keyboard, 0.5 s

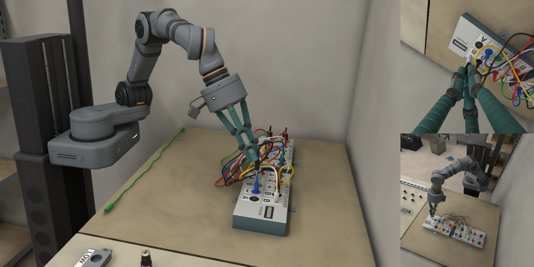R 132 361 785, 44 86 -24, -73 50 46, 8. Base. Camera 1340, 0 36 93, 100 -1 0

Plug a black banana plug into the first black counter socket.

> d1 f45 s2 k1 x8
